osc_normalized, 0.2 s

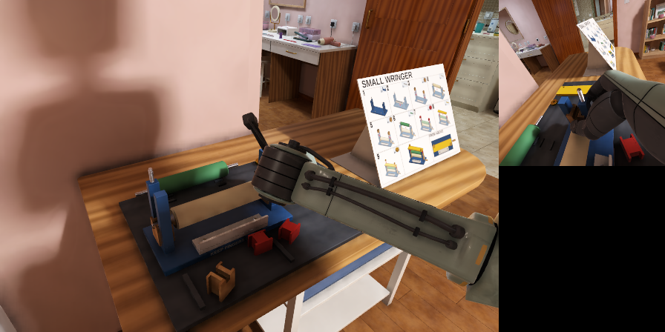R 671 23 117, 76 -2 -65, -4 -100 -1, 17, tips 21 29 149, 21 77 150, 8 54 76, -13 51 68. Base. Camera 219 388 474, 71 -48 -51, -55 -84 2

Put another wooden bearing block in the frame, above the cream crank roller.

[-0.017, -0.001, 0.036, 0.001, -0.021, 0.000, 0.67, 0.000, -0.022, 0.001, -0.003, 0.022, 0.002, 0.000, 0.000, 0.000, 0.000, 0.000, 0.000, 0.000, 0.000, 0.000]
